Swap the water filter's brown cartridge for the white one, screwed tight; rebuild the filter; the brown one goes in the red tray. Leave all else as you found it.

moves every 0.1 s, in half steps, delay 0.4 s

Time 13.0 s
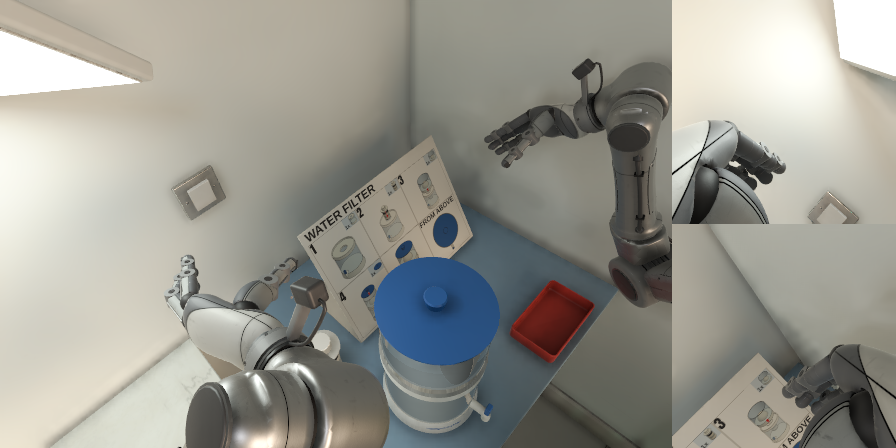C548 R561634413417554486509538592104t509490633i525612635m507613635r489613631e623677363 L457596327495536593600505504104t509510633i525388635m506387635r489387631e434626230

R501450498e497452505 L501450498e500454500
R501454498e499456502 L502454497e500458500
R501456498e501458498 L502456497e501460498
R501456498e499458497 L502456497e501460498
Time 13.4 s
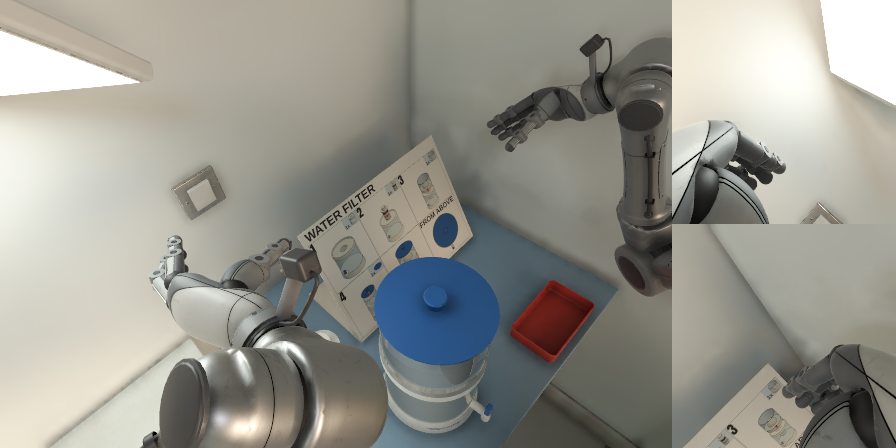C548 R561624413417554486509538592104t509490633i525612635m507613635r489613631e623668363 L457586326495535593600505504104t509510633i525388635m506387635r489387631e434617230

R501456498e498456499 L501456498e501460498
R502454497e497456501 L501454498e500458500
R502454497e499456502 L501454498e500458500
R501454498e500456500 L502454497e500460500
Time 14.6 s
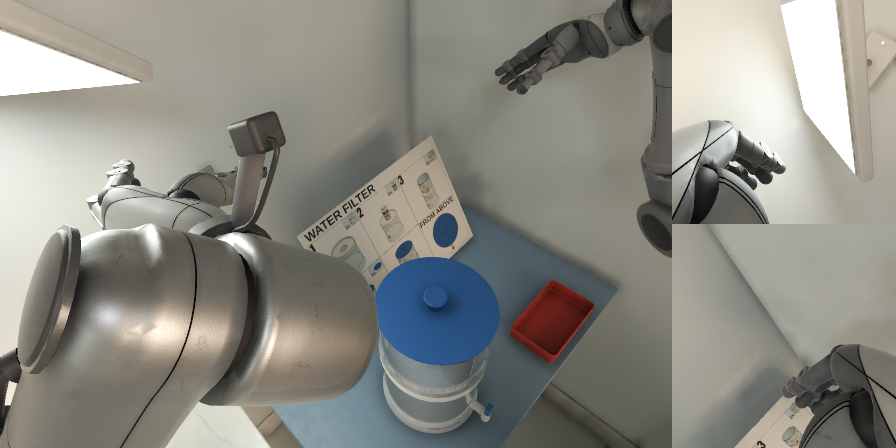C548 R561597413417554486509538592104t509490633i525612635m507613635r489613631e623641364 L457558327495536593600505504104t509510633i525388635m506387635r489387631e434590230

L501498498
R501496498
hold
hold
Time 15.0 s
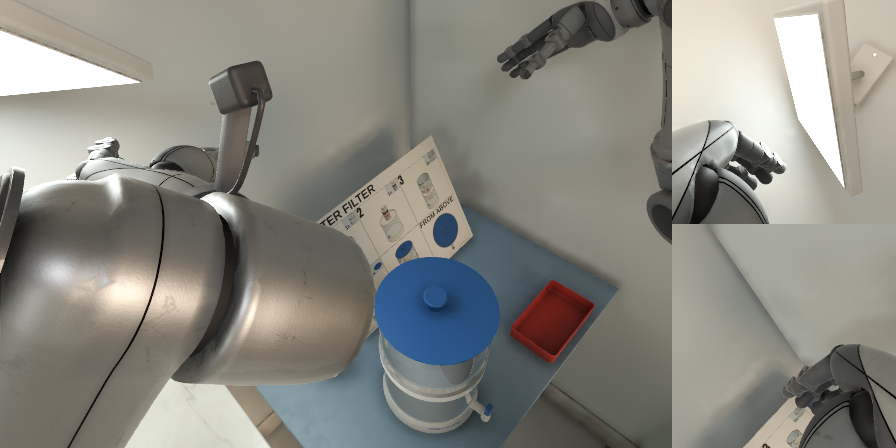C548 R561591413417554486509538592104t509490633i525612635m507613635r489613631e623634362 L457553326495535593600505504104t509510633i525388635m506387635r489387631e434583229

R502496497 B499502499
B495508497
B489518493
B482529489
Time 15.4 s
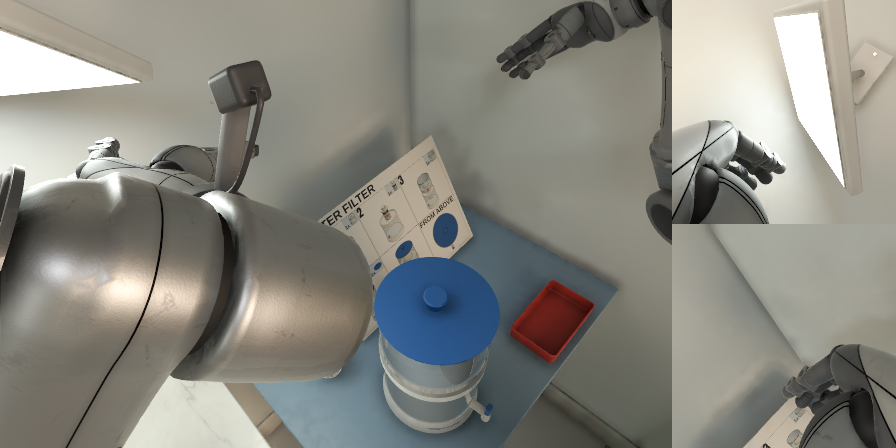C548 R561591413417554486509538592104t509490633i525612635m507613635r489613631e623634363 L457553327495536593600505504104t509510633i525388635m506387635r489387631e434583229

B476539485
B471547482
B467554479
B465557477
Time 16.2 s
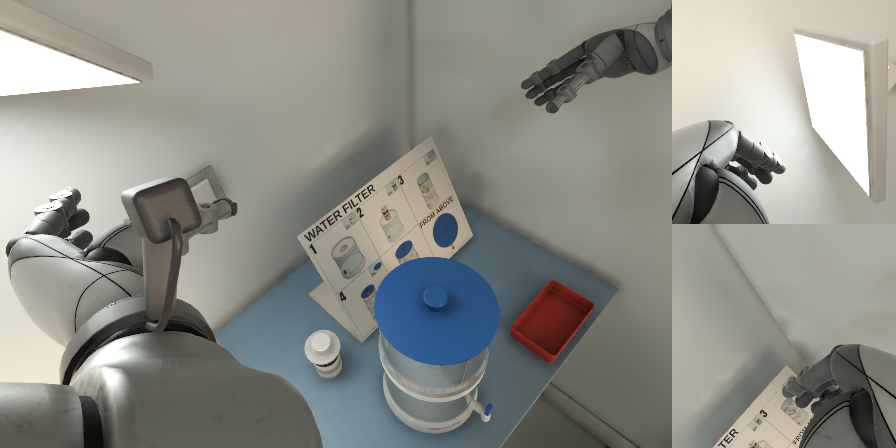C548 R564591386416554491515538591104t509490633i525612635m507613635r489613631e623634336 L454553307501535594600505497104t509510633i525388635m506387635r489387631e426583213

B476539485
B482529489
B489518493
hold
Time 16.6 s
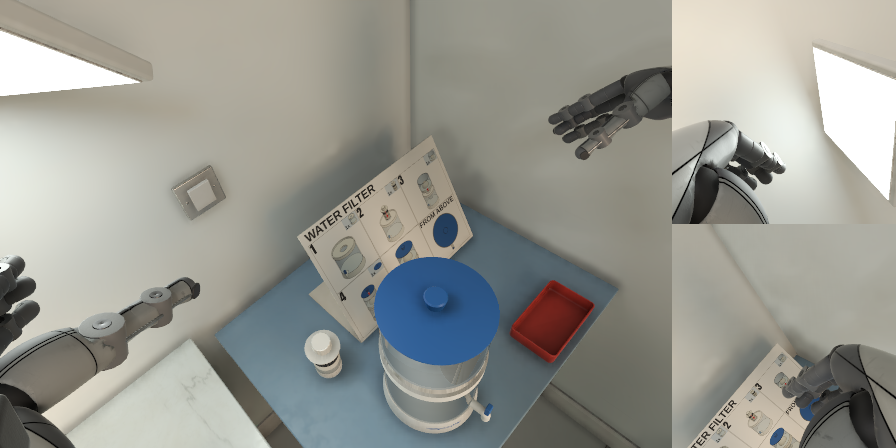C548 R565591362416554497521538590104t509490633i525612635m507613635r489613631e621634308 L451553290507535593599505491104t509510633i525388635m506387635r489387631e417583199

hold
hold
hold
hold
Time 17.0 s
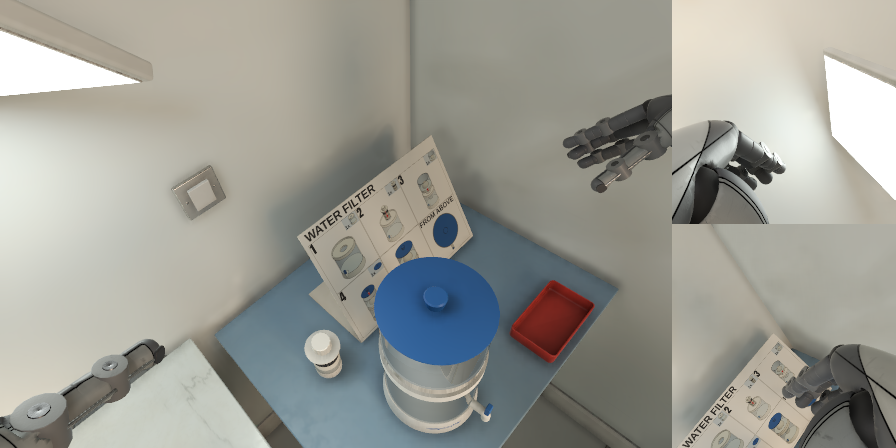C548 R564591350416554499524538590104t509490633i525612635m507613635r489613631e619634292 L448553281509535593599505488104t509510633i525388635m506387635r489387631e411583190

hold
hold
hold
hold
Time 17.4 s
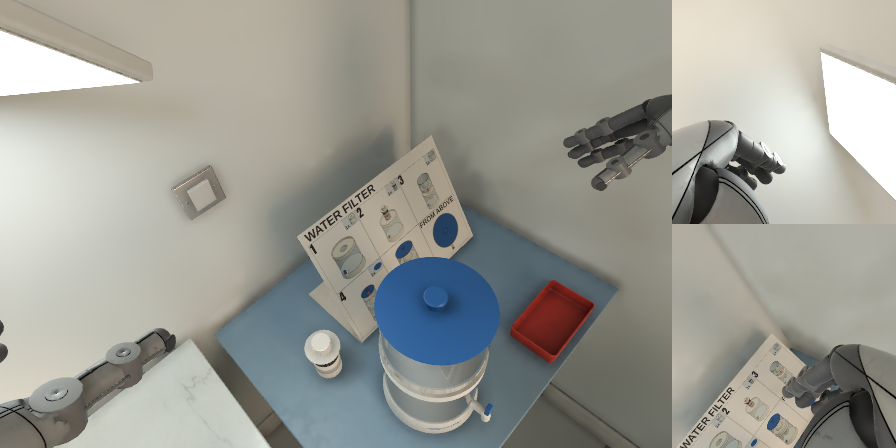C548 R565591352416554499523538589104t509490633i525612635m507613635r489613631e619634292 L449553283509536593599505488104t509510633i525388635m506387635r489387631e411583190

hold
hold
Li499500500m500503500
Li497500500m499521497r499514501
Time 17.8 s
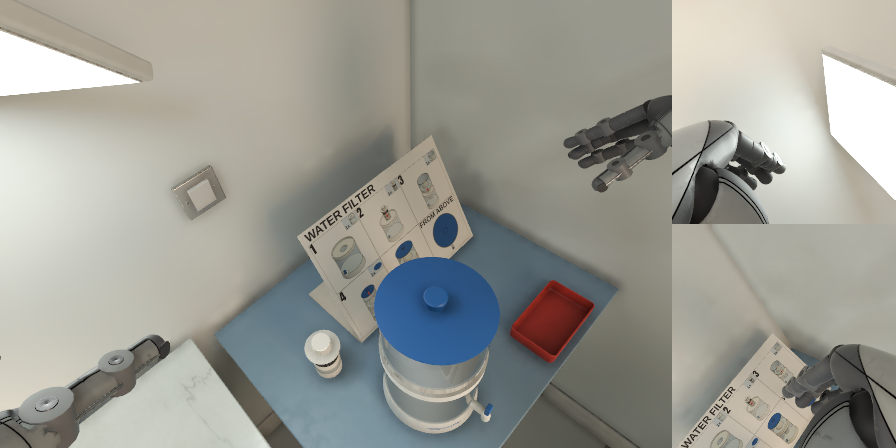C548 R565591351416554499523538589104t509490633i525612635m507613635r489613631e619634292 L449553282509535593599505488104t509510633i525388635m506387635r489387631e411583190

Li494500500m499551481r499542493
Li493500500m500558455r500564464
Lm501538452r501550446
Lm501513468r502523455
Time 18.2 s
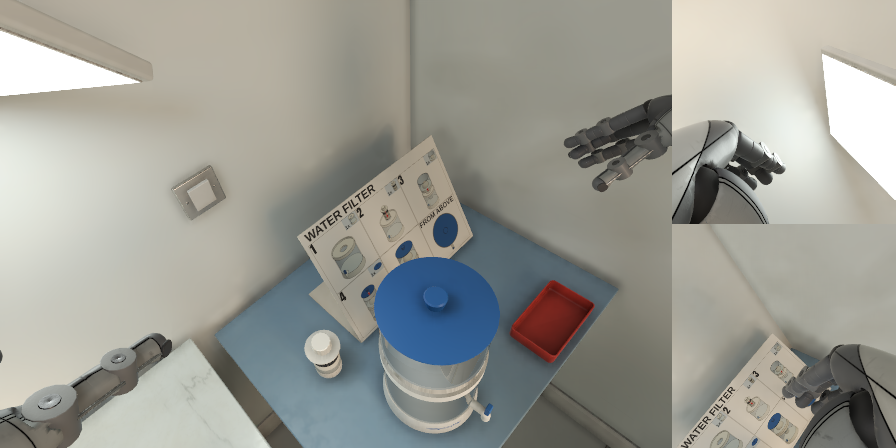C548 R565591351416554499523538589104t509490633i525612635m507613635r489613631e619634292 L449553282509535593599505488104t509510633i524387635m506390635r489387631e411583190

Lm501501489
Lm500500496r501501493
Rm500499500r500499500 Lt500497500i499501500r500500495
R492512503501504498500t501504501i500496501m500496500r500496500e510502493 L510508507499504502500t501494501i499504501e497490497
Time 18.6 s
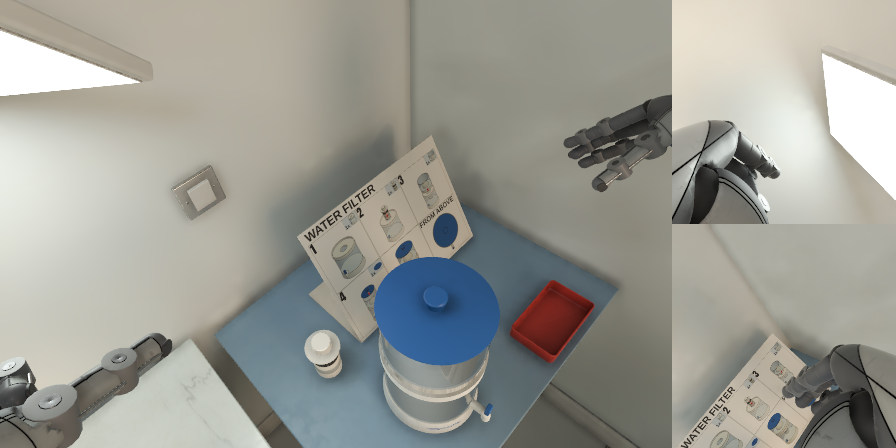C548 R565591351416554499523538589104t509490633i525612635m507613635r489613631e619634292 L449553282509536593599505488073t509510633i517389635m506452587r488456586e411583190

R481530509501510498500t501507501i500493501m500493500r500493500e524506487 L525522522497510501500t501492500i499507500e496486498
R468550518500516496500t502510500i500490500m500490500r500491500e540506479 L541538536495518502500t501491500i500507499
R459568523500522496500t502510500i500490499m500489500r500490500e528512478 L551550547493524501500t502490500i501507499
R452580529501526494500t502510500i500491499m500489500r500489500e495522473 L556560554490526502500t502490500i501507499
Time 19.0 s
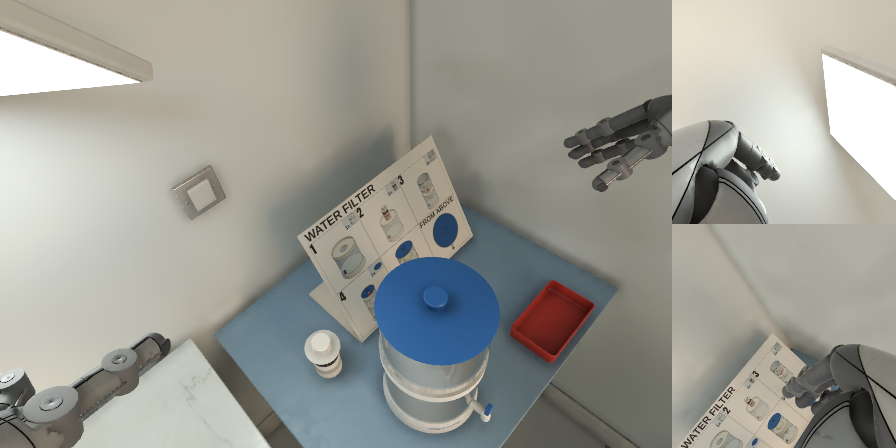C548 R565591351416554499524538589104t509490633i525612635m507612635r489612631e619634292 L449553282510536593599505488070t509508633i516392635m506453580r489457572e411583190

R447586529501526494500t502509500i500491500m500490500r500489500e465532471 L559566558490526502500t501494500i500506500
R446582526502526495500t502510500i500490500m500490500r500489500e456530471 L559570558492528503500t501495500i500506500
R452578522502524495500t502510500i500489500m500490500r500490500 L560574556492528503500t500499500
R461564517502520496500t502510500i500489500m500489500r500490500 L559574553492528503500t501488500i501513500m500500498r500499498
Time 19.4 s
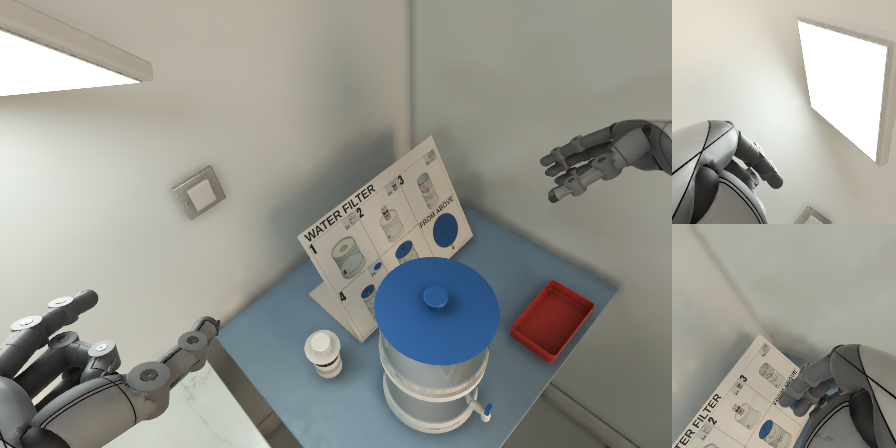C548 R558603356418557509536537586080t511503634i525599635m506600635r489601631e625635288 L458562291521539590597506475053t511496634i516401635m506453580r489457571e412583192

R469550514501516498500t502510500i500490500m500489500r500489500 L561574554492526503500t500498500i499502500m500501500r500499500
R481530507501510498500t501509500i500490500m500489500r500489500 L558576555492526503500i499499500m500500501
Rt501509500i500495500m500495500r500495500 L558578555492526503500t499503500r500500501
R501500498t500502500i500495500m500495500r500495500 L556578554493526501500i500499500
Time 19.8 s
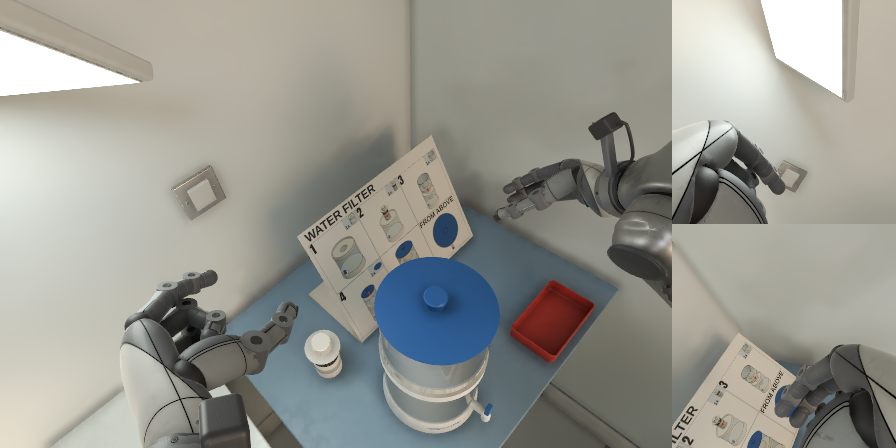C548 R548620363424560523551535579055t513515634i525586635m506586635r489586631e618641283 L470577303536546581590505457043t512490634i517409635m506453580r489457571e416591198

Rt500503500 L557578553493524501500
R501498498t500501500i500499500m500499500 L555580552493524501500
Rt501512498i499494499m500497499 L555580552492524503500e540536534
Rt500501500i500499500m500499500 L550578549492524503500e540534534
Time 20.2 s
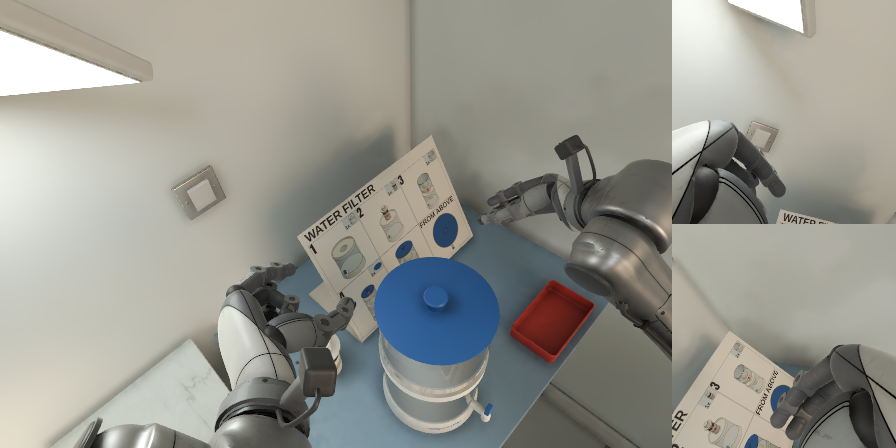C548 R545625365426561527556534576033t515526634i525575635m506575635r489576631e613643280 L483593314548551571581504441040t512488634i516411635m506453580r489456571e421598204

Rt500504499i500498499m500498499 L547574546495522502500e535522534
Rt499496501i501502501m500501501 L540560538496518500500
L531546528497512501500
L519526515497508501500
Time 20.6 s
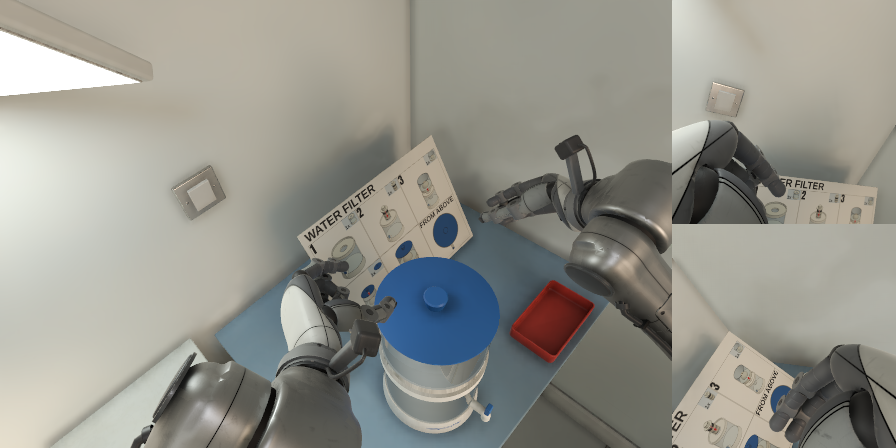C548 R545625365426561527556534576022t516532633i524570635m506572635r489573631e613643280 L495609325559556559570502428040t512488634i516411635m506453581r489456571e428603211

L507510503
hold
L500498496
hold
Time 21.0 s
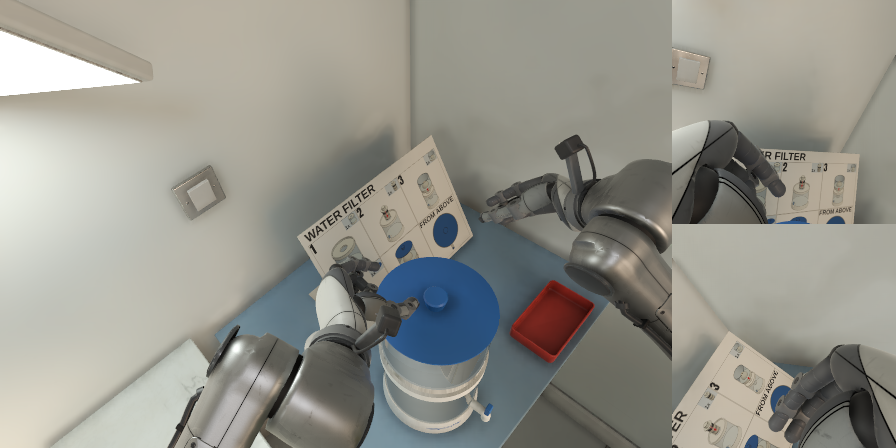C548 R545625365426561527556534576026t515529634i525572636m506572636r489573631e613643280 L503622332564558550561500421040t512488634i516411635m506453581r489456571e434606217

hold
hold
R500496496 L500496496
hold
hold
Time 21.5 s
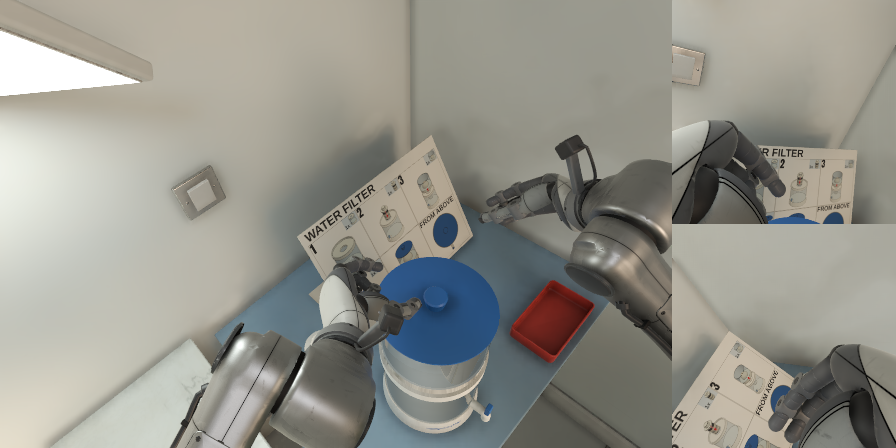C548 R545625365426561527556534576027t515529634i525572636m506572636r489573631e613643280 L503622333565559549560500420040t512488634i516411635m506453581r489456571e434606218

hold
L518510495t500499500i500503500
L533522495t500497500i500505500
L548534496i500505500
L554542498t500497500i500505500
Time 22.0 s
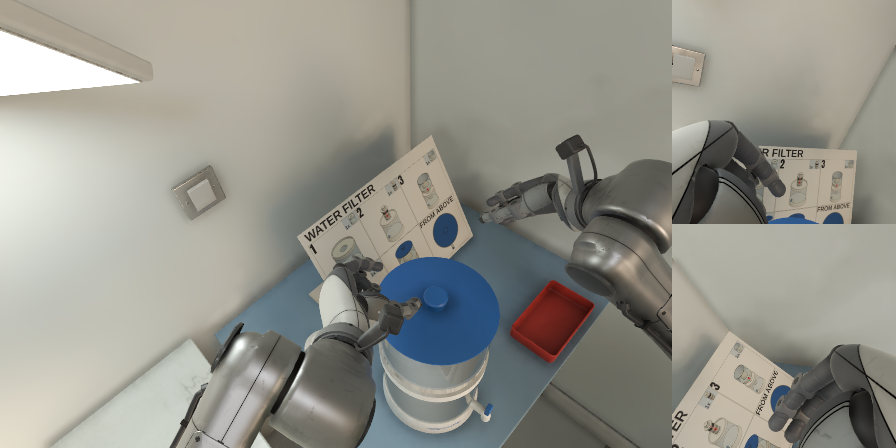C548 R545625365426561527556534576027t515529634i525572636m506572636r489573631e613643280 L503622332565559549560500420040t512488634i516411635m506453581r489456571e434606218

L549546503i500505500
L539544507t500498500i500505500
L525538507t500498500i500505500
L515530505t500497500i500505500
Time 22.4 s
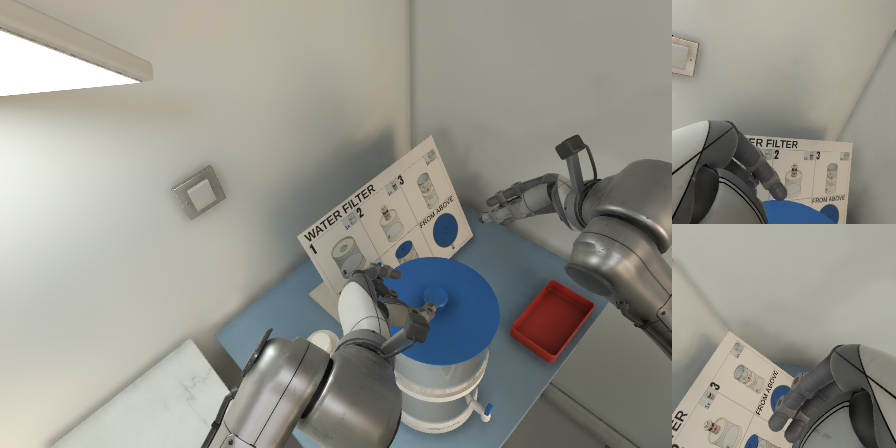C548 R545625365426561527556534576027t515529634i525572636m506572636r489573631e613643280 L510627332565559549560500420035t513486634i516416635m506453581r489456571e438610219

L508516502t501496500i500505500
Lt501496500i500505500
Lt501496500i500505500
Lt501496500i499500500
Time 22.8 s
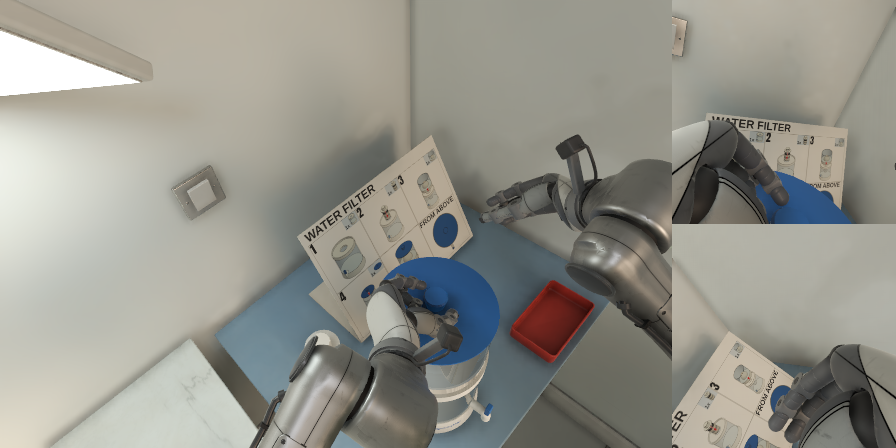C548 R545625365426561527556534576027t515529634i525572636m506572636r489573631e613643280 L517636334565559549560500420030t513483634i516421635m506453580r489456571e445616221

Lt501496500i500499500
Lt501496500
Lt501496500
Lt501496500
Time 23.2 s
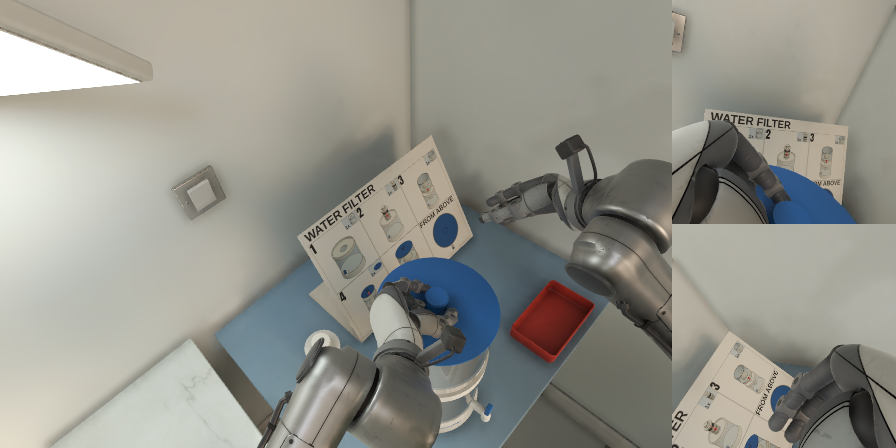C548 R545625365426561527556534576027t515529634i525572636m506572636r489573631e613643280 L518638334565559549560500420023t514478634i516426636m506453580r489456571e446617221

Lt501496500
L499492497t500499500i500503500
L499480497t501487497i502516496m500500498r500500498
L499466497t503473491i504529490m500500496r500500497
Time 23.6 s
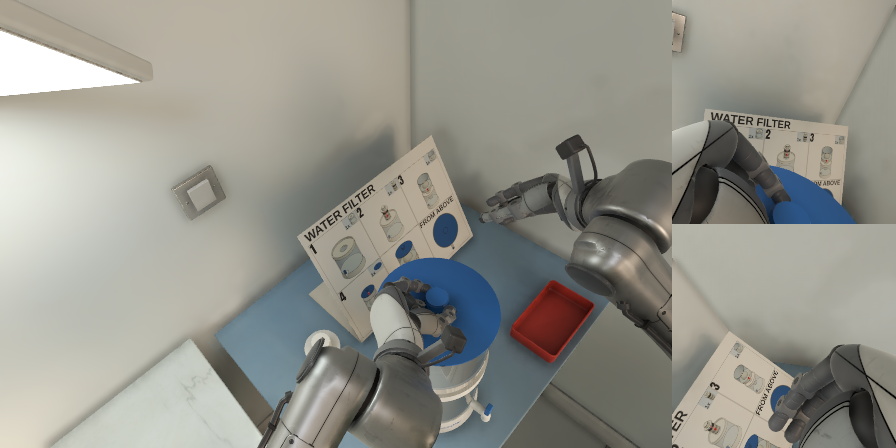C548 R545625365426561527556534576027t515529634i525572636m506572636r489573631e613643280 L518638334565559549560500420018t515473634i517425636m506453581r489456571e447617221

L500454496t504465487i505534486r500500497
L491444491t504464485i505534485m500500497r500500497
R500496496 L474434484502502501500t504464485i505535485m500500497r500500497
L453434474500504500500t504464485m500500497r500500497
L430444461500506500500t504465485i505535484m500500497r500499497e438460463
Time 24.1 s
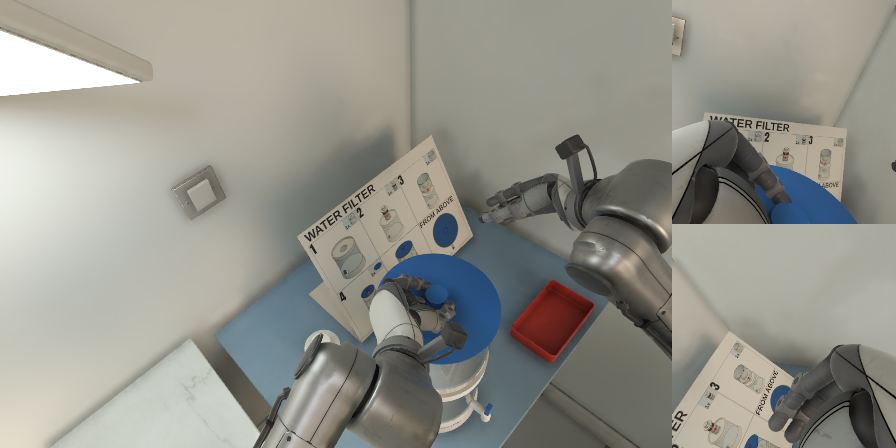C548 R545625365426561527556534576027t515529634i525572636m506572636r489573631e613643280 L518635334565559549560500420015t515471634i517428635m507453578r489456569e446616222

R493502490 L413452454500508500500t504465485m500500497r500499497
R480510477 L409458449500508500500t504465485m500500497r500499497
R466522464 L409456449501508498500t504465485m500500497r500499497
R455530453e479518473 L409458449501508498500t504465485m500500497
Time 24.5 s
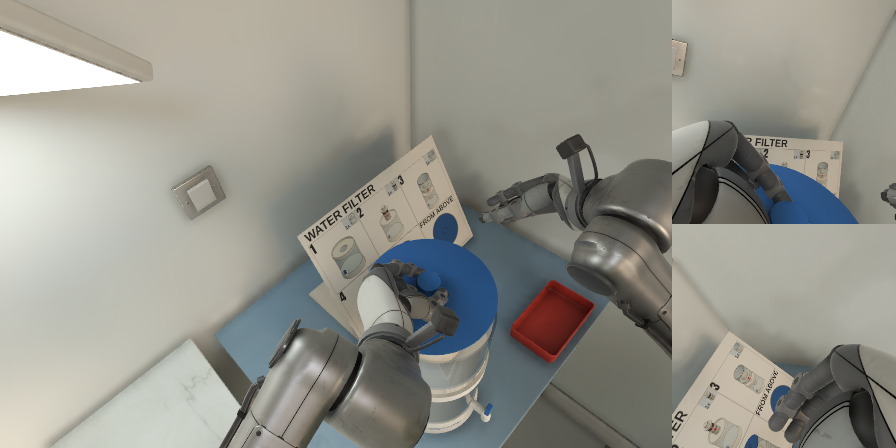C548 R545625365426561527556534576027t515529634i525572636m506572636r489573631e613643280 L514623332565559548560500420014t515470634i517428635m507452574r489456566e440609221

R453532450e478518470 L408456451500508500500t504465485m500499497r500499498
R458528457e479516473 L408458451500508500500t504465485
R472520470 L410458452501508498500t504465485
R485510484 L413460454501508498500t504465486
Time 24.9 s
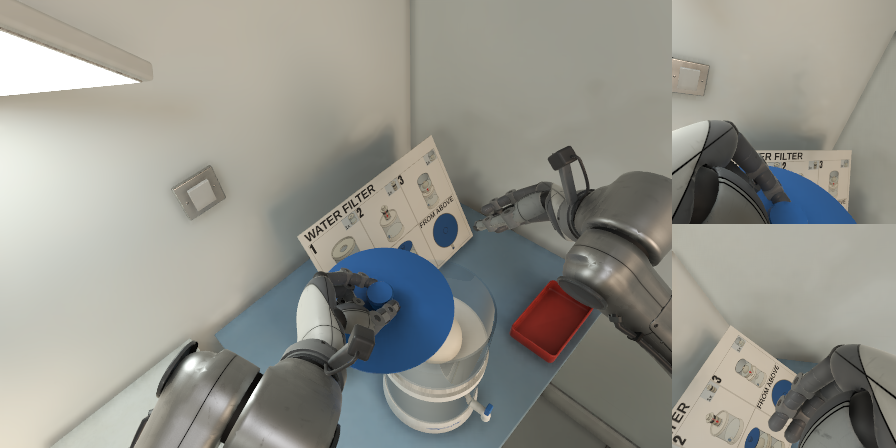C548 R541628361426561527556534576027t515529634i525572636m506572636r489573631e611645278 L496614323567559545556500417014t515470633i516428635m507452570r489455562e425600209

L422464458500506500500t503465486
L436470466500506500500t503465485
L454478475t503465485
L478488486t503465485
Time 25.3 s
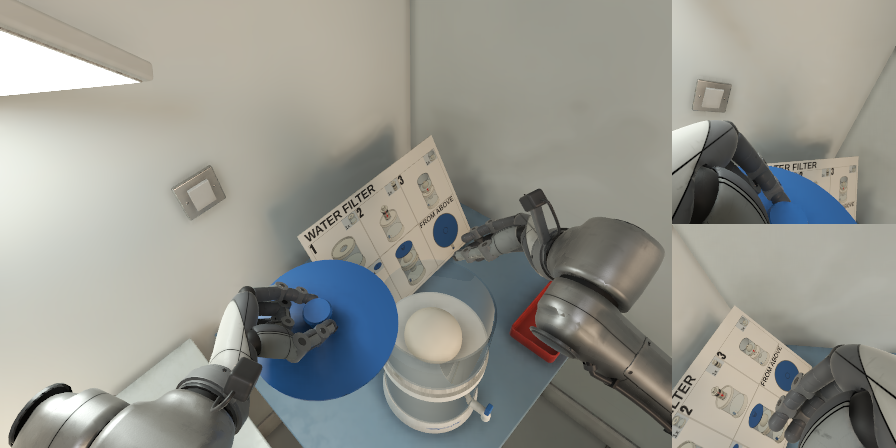C548 R533633353426561528556534576027t515529634i525572636m506572636r489572631e608648272 L477606313569559542551500414014t515470633i516428635m507451568r489454560e414589195

Lt503465485
Lt503465485
Lt503465485
Lt503465486
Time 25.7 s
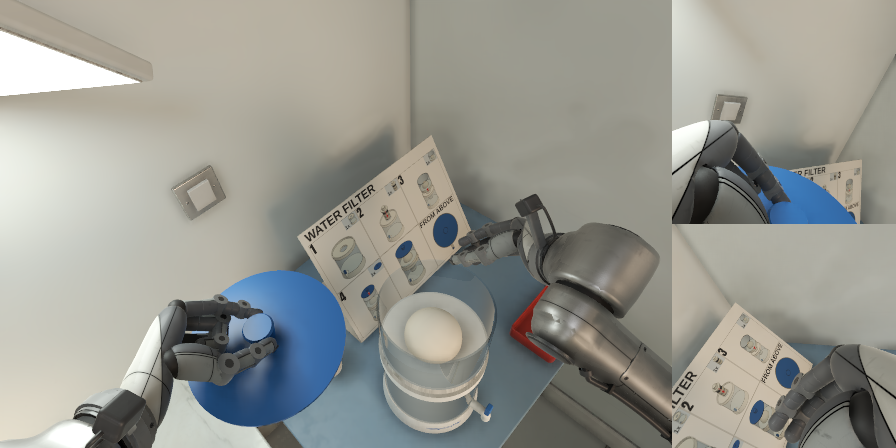C548 R532634353426561527556534576027t515529634i525572636m506572636r489572631e607649272 L463600306571559539548500412014t515470633i516428635m507451568r489454560e410582184

Lt503465486
R503498497 Lt503465485
L505498498t503465485
Lt503465485
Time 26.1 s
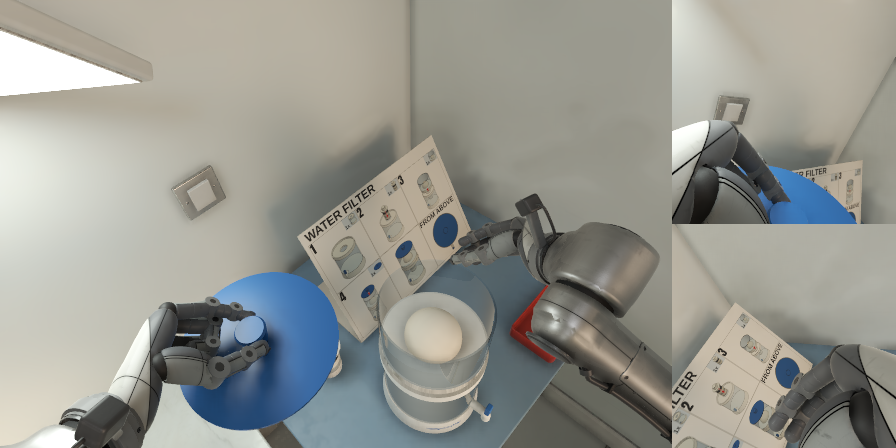C548 R532634353426561527556534576027t515529634i525572636m506572636r489572631e607649272 L463600306571559539548500412014t515470633i516428635m507451568r489454560e410582183

R503500499 Lt503465485
Lt503465485
Rt500502500i500497500m500498500r500499500 Lt503465485
R503516499t501505500i500494499m500494499r500495500 Lt502465485
R501538498t501505500i500493499m500494499r500495500 Lt502465485
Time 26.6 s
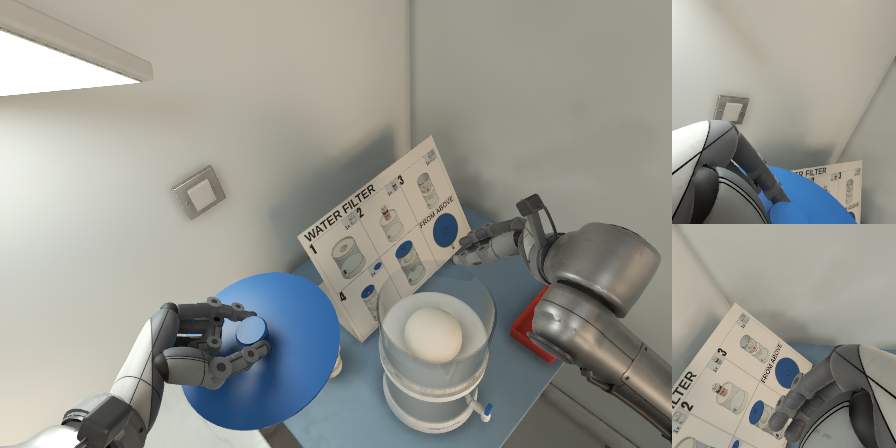C548 R532634353426561527556534576027t515529634i525572636m506572636r489572631e607649272 L463600306571559539548500412014t515470633i516428635m507451568r489454560e410583183

R502556496t501505500i500494500m500494500r500495500 Lt502465485
R502562496t501504500i500496500m500495500r500495500e515512472 Lt502465485
R503558499t501504500i500496500m500495500r500495500e515508476 Lt502465485
R503546499t501504500i500495500m500495500r500495500e510506483 Lt502465485
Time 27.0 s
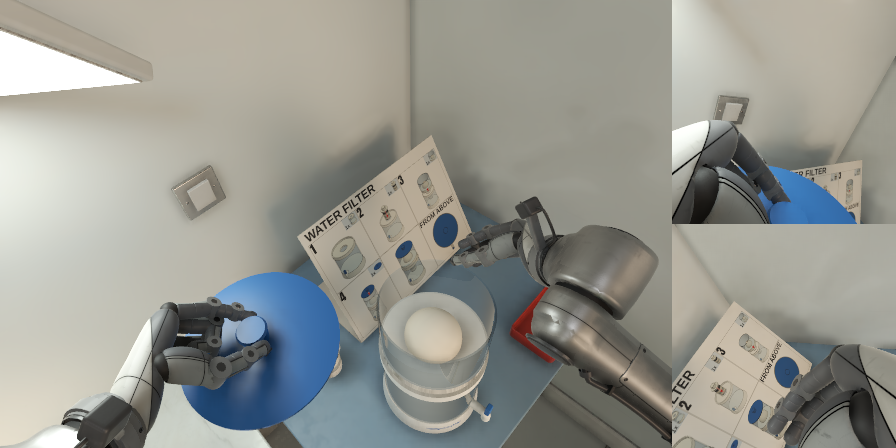C548 R532637353426561527556534576020t516532634i525568635m506568635r489569631e608649271 L463600306571559539548500412014t515470633i516428635m507451568r489454560e410583183

R501526498t501504500i500495500m500500499r500499500 Lt502465485
R501510498t501504500i500495500m500501500r500501500 Lt502465485
Rt501504500i500496500 Lt502465485
Rt500503499i499498499r500499500 Lt502465485
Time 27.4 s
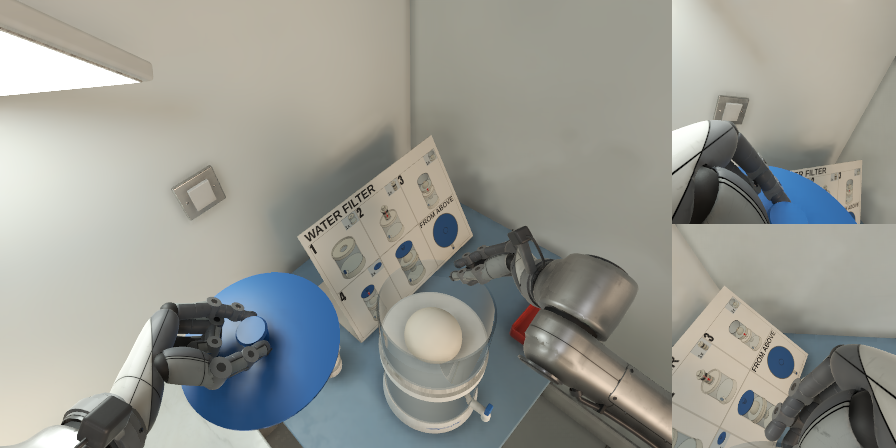C548 R532648353426561527556534576008t516537634i525562635m506562635r489563632e611651265 L463600306571559539548500412014t515470633i516428635m507451568r489454560e410583183

R501498498t502517494i497491496m500495498r500497499 Lt502465485
Rt503530486i496484492m499491496r500495498 Lt502465485
Rt504535481i496481490m499489494r500493497 Lt502465485
R502494496t504534482i497481490 Lt502465485
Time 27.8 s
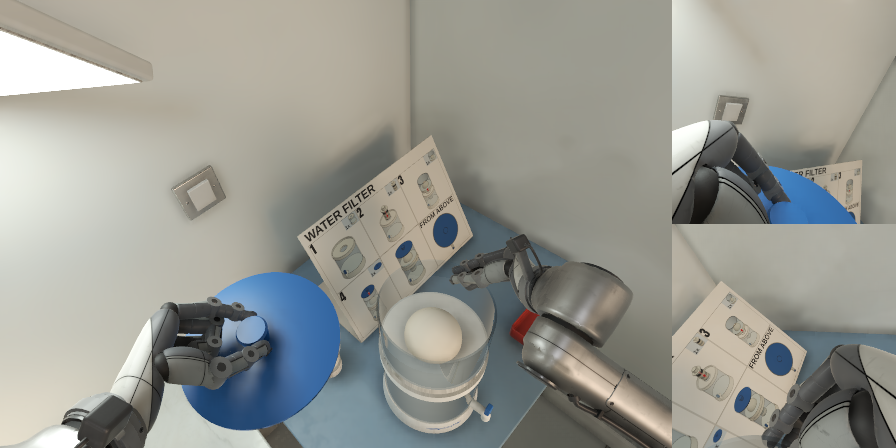C548 R532651353426561527556534576002t517541635i525557636m506563636r489564632e612652263 L463600306571559539548500412014t515470633i516428635m507451568r489454560e410583183

R501488494t504534482i496481490m500489495r500494498 Lt502465485
R499480493t504534482 Lt502465485
R497472492t504534482 Lt501465485
R498462495t504534482i495482491r500493497 Lt501465485
R503452497t504534482r500492497 Lt501465485
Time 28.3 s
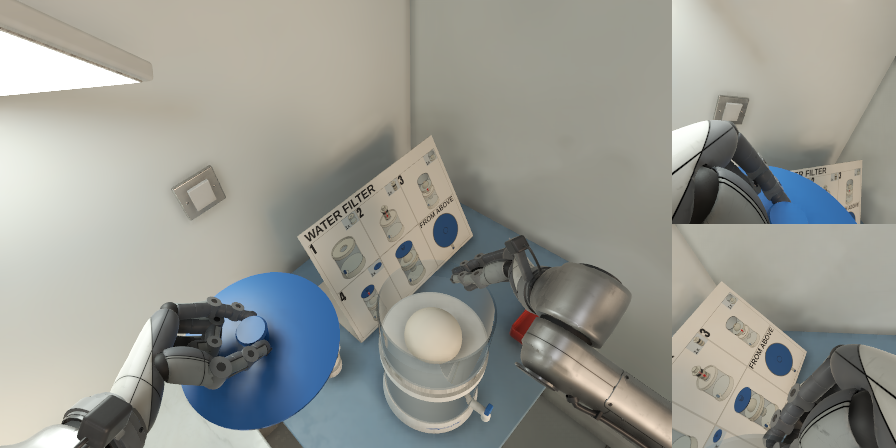C548 R532651352426561528556533576000t518544633i524555635m506561635r489563631e611652263 L463600306571559539548500412014t515470633i516428635m507451568r489454560e410583183

R504448500497500503500t504534482i495483492 Lt501465485
R504450500t504534481e488488530 Lt501465485
R503464499t503534481 Lt501465485
Rt503534481 Lt501465485
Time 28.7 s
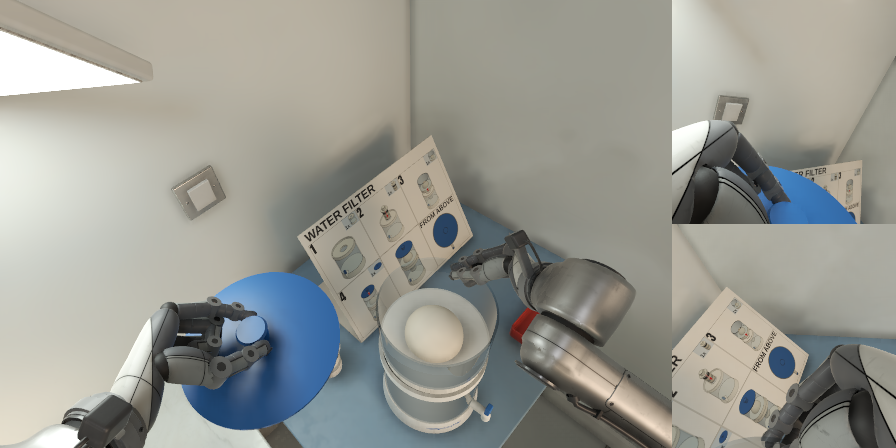C548 R531646352426561528556533576000t517543634i525554634m507562635r489565632e610652264 L463600306571559539548500412014t515470633i516428635m507451568r489454560e410583183

Rt503534482 Lt501465485
Rt503535482 Lt501465485
R503496497497500503500t503535482 Lt501465485
R513490510497502503500t503535482 Lt501465485
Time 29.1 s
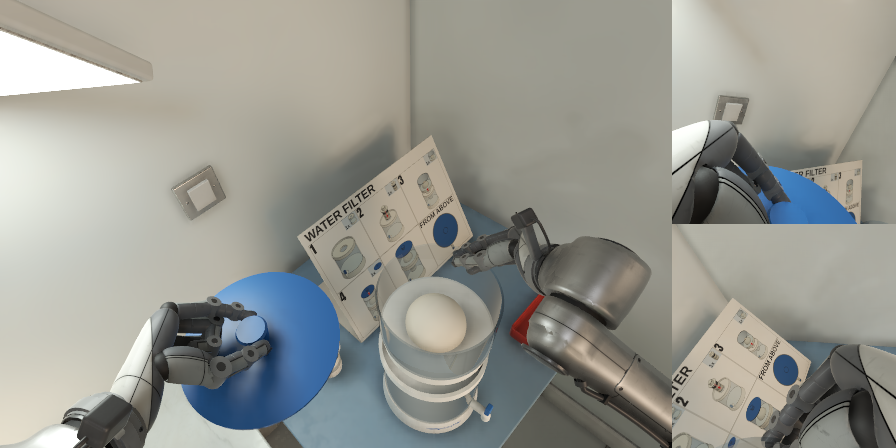C548 R532638352426561528556533576000t517543633i525554635m507561635r489565632e608650269 L463600306571559539548500412014t515470633i516428635m507451568r489454560e410582183

R527484528497504503500t503535482i496484492 Lt501465485
R546486548497506503500t503535482 Lt501465485
R559492562497508503500t503535482e526482530 Lt501465485
R568496573497510503500t503535482i499482491e531480534 Lt501465485
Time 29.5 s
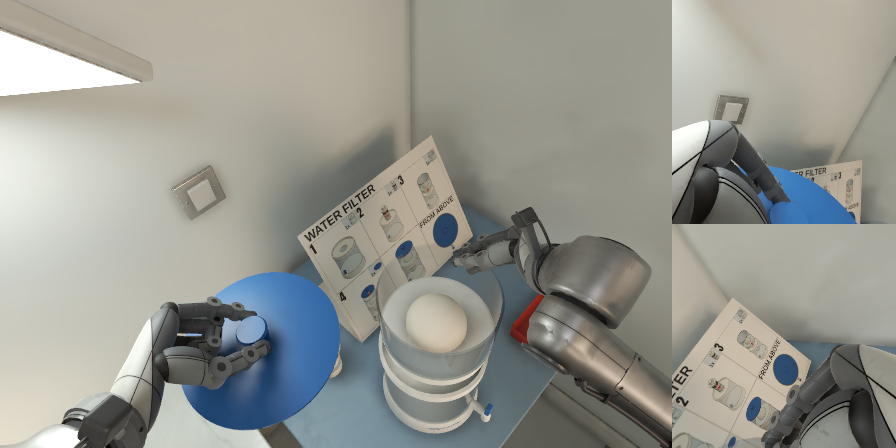C548 R532638352426561528556534576000t517543633i525554635m507561635r489565632e608650269 L463600306571559539548500412014t515470633i516428635m507451568r489454560e410582183

R572496579497510501500t503535482e528478535 Lt500465485
R573502580499510502500t503535482e525480531 Lt500465485
R573508580499512502500t503535482i498483492r500492497e522480528 Lt500465485
R569522575499514502500t503535482i498484492e516484523 Lt500465485
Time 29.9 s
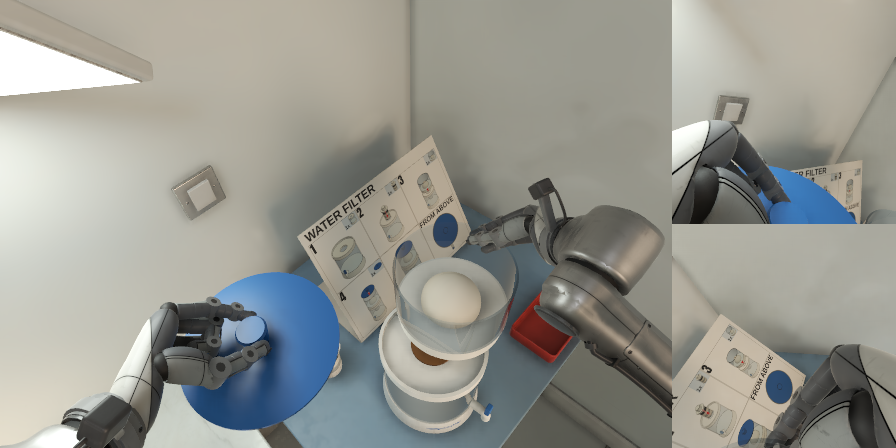C548 R541636363427561531559534573000t517543634i521554635m507561635r489564631e611648273 L463600306571559539548500412014t515470633i516428635m507451568r489454560e410582183

R564536571497514501500t503535482e511488518 Lt500465485
R558556562497514501500t503535482i499483491e505494509 Lt500465485
R549572551499514502500t502535482i500482491e496500498 Lt500465485
R538586537499514502500t502535482e489508491 Lt500465485
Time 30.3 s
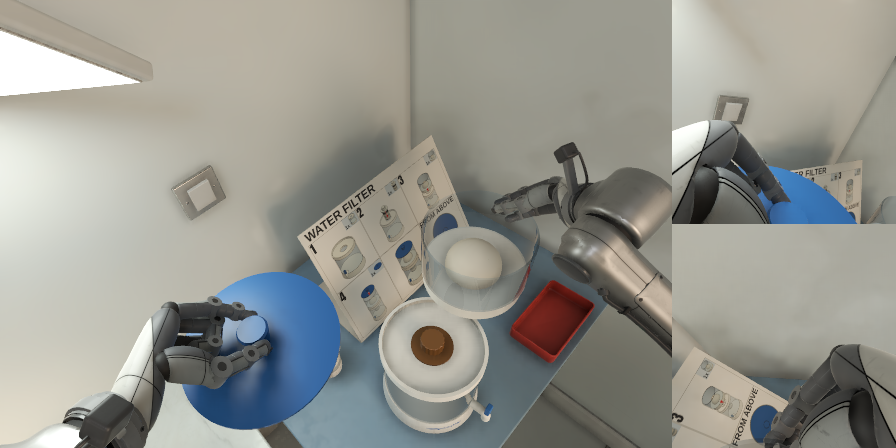C548 R556639380429561536564534568000t517543634i523554635m507561635r489565632e617643279 L463600306571559539548500412014t515470633i516428635m507451568r489454560e410582183

R526596525499514502500t502535482i498484492e480512486 Lt500465485
R514604513497514501500t502535482i497486493e473516481 Lt500465485
R507604503499512502500t502535482e469516481 Lt500465485
R502602496498510504500t502535482i498484492e467516481 Lt500465485i507535484
